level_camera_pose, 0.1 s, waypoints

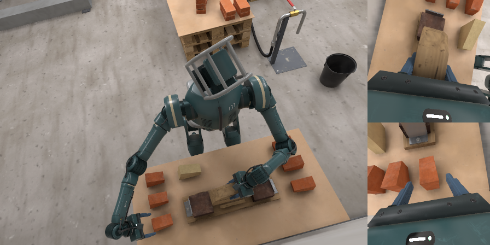R -309 1221 117, 56 80 20, 32 1 -95, 83. L 96 1148 254, -55 83 -12, -23 -1 97, 54. Base. Camera 1338, -10 86 49, 99 12 0
R423805279556580520532501405083 L524787314445583488477499597054 B500500500

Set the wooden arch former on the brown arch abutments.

R427814281557580520532501405083 L524793314445583487476499597044
